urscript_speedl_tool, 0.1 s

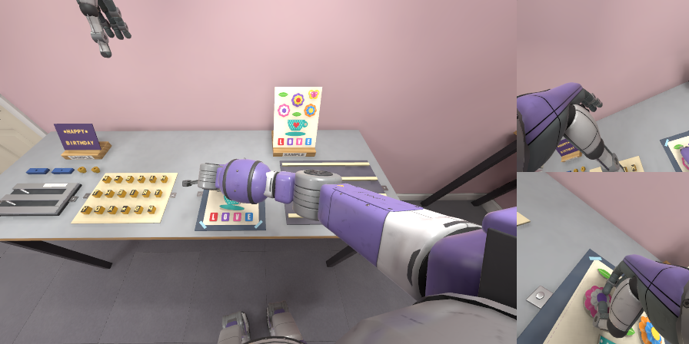R -153 589 402, 0 100 0, -1 0 100, 5, tips 17 32 106, 18 61 107, 6 44 67, -10 41 60. L -285 104 418, 0 100 0, 20 0 -98, 96, tips 15 12 123, 21 -106 124, 4 -106 125, -13 -107 122. Base. Head -11 52. Camera 596, 0 78 62, 100 0 0

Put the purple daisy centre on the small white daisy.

speedl(in_tool([0.002, -0.001, -0.004, 0.00, 0.00, 0.00]), a=5) # right
rq_move(242) # right
set_thumb([0.000, -0.015, 0.000]) # right
set_index([0.000, 0.015, 0.000]) # right
set_middle([0.000, 0.000, 0.000]) # right
set_ring([0.000, 0.000, 0.000]) # right
speedl(in_tool([0.000, 0.000, 0.000, 0.00, 0.00, 0.00]), a=5) # left
rq_move(0) # left
set_thumb([0.000, 0.000, 0.000]) # left
set_index([0.000, 0.000, 0.000]) # left
set_middle([0.000, 0.000, 0.000]) # left
set_ring([0.000, 0.000, 0.000]) # left
set_base([0.000, 0.000, 0.00])
set_head([0.00, 0.00])
